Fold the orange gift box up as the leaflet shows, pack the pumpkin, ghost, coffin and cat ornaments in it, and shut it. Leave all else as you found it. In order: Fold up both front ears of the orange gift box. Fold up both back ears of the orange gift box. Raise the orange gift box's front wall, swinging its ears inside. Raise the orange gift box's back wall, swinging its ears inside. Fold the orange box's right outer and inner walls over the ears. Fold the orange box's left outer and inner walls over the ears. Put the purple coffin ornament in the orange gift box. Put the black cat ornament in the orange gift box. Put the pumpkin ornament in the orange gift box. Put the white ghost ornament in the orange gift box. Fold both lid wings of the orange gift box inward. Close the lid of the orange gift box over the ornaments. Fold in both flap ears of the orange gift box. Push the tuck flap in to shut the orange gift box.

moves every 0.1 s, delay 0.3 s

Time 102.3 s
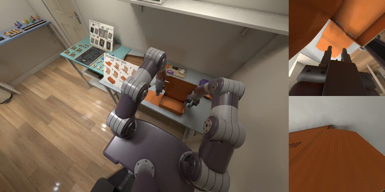C560 R593700337499600500588501453035e580585300 L528694368498600502507502400024e509577338

L484500510501482501494
L484502509501482501500
L484504509501482501493
L485507509501482501500
L486511509501482501500
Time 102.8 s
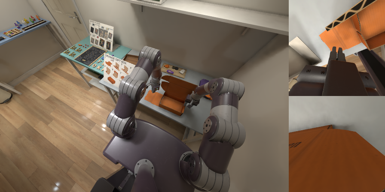C560 R593700337499600500588501453035e580585300 L519695374497600503543504410007e504578341

L486517509501482501500
L487521509501482500500
L487524508502482500500
L487526508502482501500
L488527508501482501500
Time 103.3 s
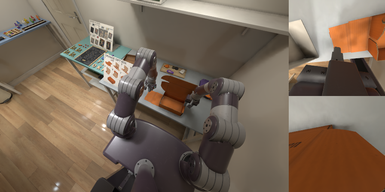C560 R593700337499600500588501453035e580585300 L511702379495600503571505429000e500585346

L489526508501483501500
L493520505501490500500
L497513502501497500500
L500509500
L501507499
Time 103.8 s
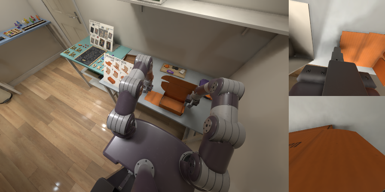C560 R593700337499600500588501453035e581585300 L505715383494600502588507452000e498597351

hold
L501502500
hold
hold
L504502498
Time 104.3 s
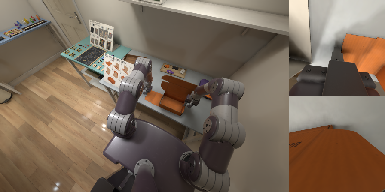C560 R593700337499600501588501453035e581586301 L505718383494600503588507453000e498600352

L508501496
L508501495
L506500496
L505497497499500499500
L505492497498501498500
L505484497498501497500
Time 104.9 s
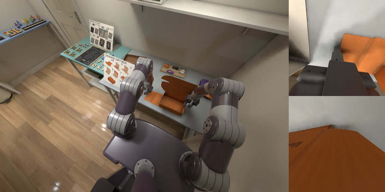C560 R594700337499600501589501454035e581585300 L507718382493600504588508453000e500599351

L506478496498500497500
L510472495498500496500
L515468493497500494500
L523464489496500492500
L526465487496501492500
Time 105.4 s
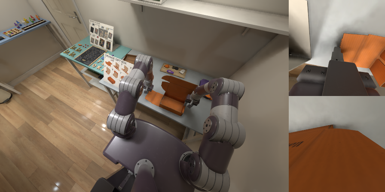C560 R594700337499600501589501454035e581585300 L509709381498600501588503453000e498591349

L510482494
L490503505499500500500
L479515510500500502500
L478518511502500503500
L481527509502500504500
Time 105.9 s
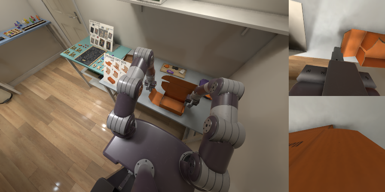C560 R593700337499600501588501453036e580585300 L513699378505600497588494453000e497583346

L485536507502500504500
L492535504
L499527500
L506515496500500498500
L511504494498500495500
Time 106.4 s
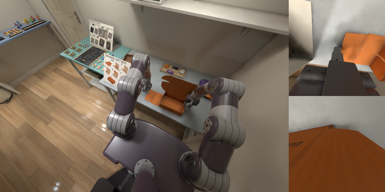C560 R593700337499600501588501453035e580585300 L505714383500600499588499453000e494596351

L511493495496500491500
L509486496495500489500
L512478495495500490500
L515472494497500493518
L516468494500500499500
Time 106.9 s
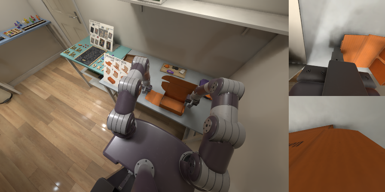C560 R594700337499600501588501453034e581585300 L509715381511599494588487453000e493598352

L517466494503500505540
L518467494504500508528
L517469495504500508500
L511481497502500506500
L504493499
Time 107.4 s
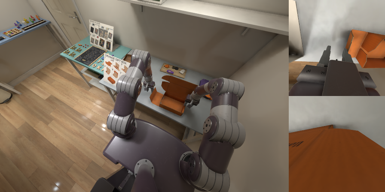C560 R594700337499600501588501453035e581585300 L516699378511599495588488453045e497583346

hold
hold
L512492495499500498523
L524485490498501496540
L529488487497500494533
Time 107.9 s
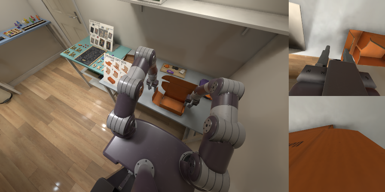C560 R593700337499600501588501453035e580585300 L519694377506600496588493453045e500580343

L529495486496500492509
L531502485495500490500
L531507484495500490500
L529513484494500489500
L526518485494500488494
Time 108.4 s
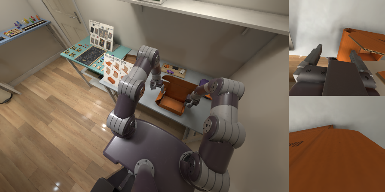C560 R593700337499600501588501453035e580585300 L533690370517598490586480453092e504578340

L521521488496500492500
L517521490499500498485
L513520492503500507500
L509519493507500514494
L505518496509500516500
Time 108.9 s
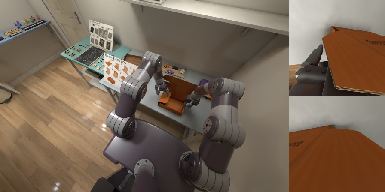C560 R593700337499600501588501453035e580585300 L546699363531594483582465455072e509587341

L501518498509500516490
L497518501508500514500
L494517503506500512487
L492514504504500507500
L492511504502500503488
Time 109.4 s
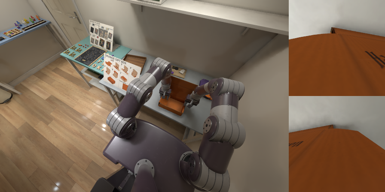C560 R593700337499600501588501453036e580585300 L548709362506600497588493453056e521593337

L492506504
L491503504500500500490
L491502504500500500490
L490502504
L489502505
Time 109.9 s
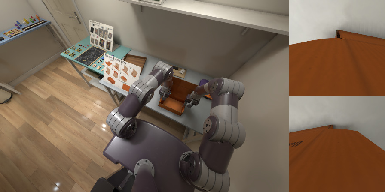C560 R593700338499600501588501453036e580586301 L545713364501600500588499453028e521596338

L488502505
hold
L494501501501500502481
L498500499
L500500498
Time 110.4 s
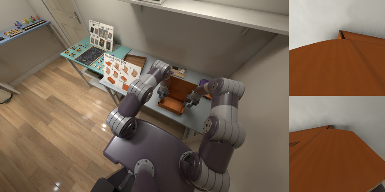C560 R593700338498600501588502453038e580585300 L542713365501600500588499453027e519596339

hold
hold
hold
L500501499502501506500
L499502499505501511500
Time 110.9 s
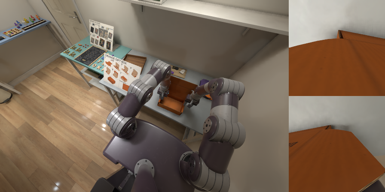C560 R593700337499600501588502453037e581585300 L543713365501600500588499453017e520595338

L498502500506501513500
L497503500506500512500
L498503500506501511500
L498503500506501510500
R501507496 L499503500505501509500
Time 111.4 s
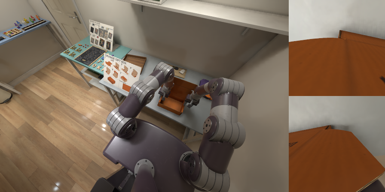C560 R593700338499600501588502453037e580585300 L542713365487599506587514453019e525597335

L499503500503500506496
L500503499501500501500
L501503499499501497509
L501502499497501495500
L502499499496500493494
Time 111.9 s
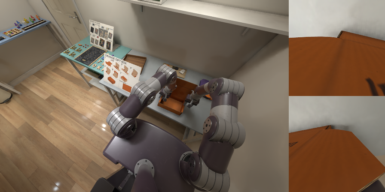C560 R593700338499600501588502453037e581586300 L542713366481598510586521454023e527598334

L502497498494500490500
L501497499494500488500
L501498500496500491500
L500499500
hold
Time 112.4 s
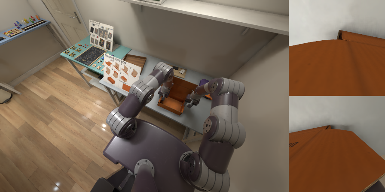C560 R593700337499600501588502453036e580585300 L542713365497600501588504452026e521596337

hold
hold
hold
L499495500500500500510
L498489501
L499475501
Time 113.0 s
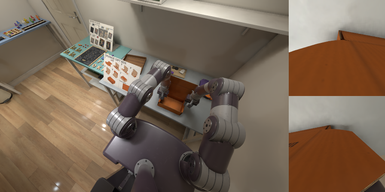C560 R593700337499600501588501453036e580585300 L542713365500600500588500452026e520596338

L500462500
L501459500
L499466500
L494481503
L489496505
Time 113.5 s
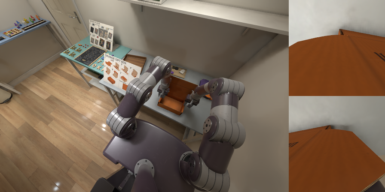C560 R593700337499600501588501453036e580585300 L542701365500600500588500452036e517584335

L491506504
L497511501
L500512500
L501511499
L500509499
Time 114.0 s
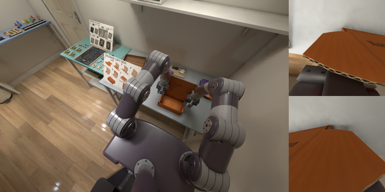C560 R593700337499600501588501453036e580585300 L538696367500600500588500452036e515582336

L500508499
L500509499
L500510499
hold
hold
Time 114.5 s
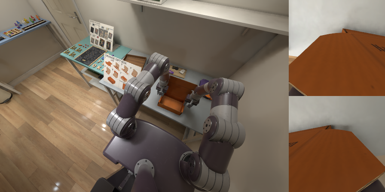C560 R593700338499600502588502453037e581586301 L539699368501600500588499452036e516585338

hold
R500487490499498499500 L495487497500499502500
R500470484500496499500 L490466493501498502509
R500467478503491499500 L483453489503495501500
R499477469504486500503 L474452484503493500515
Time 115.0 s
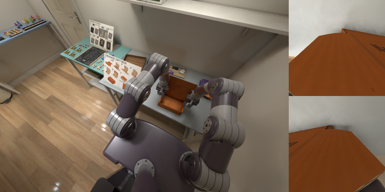C560 R593700337499600501588502453036e580584299 L539699367501600499588499452036e515583337

R501486468505484501500 L470454484503491500500
R502492471505484501504 L469457486502490500510
R503495471505484501500 L469459487502489500500
R503495471505484501500 L470458486502489500509
R502494470505483501500e509491478 L469457485502490500500
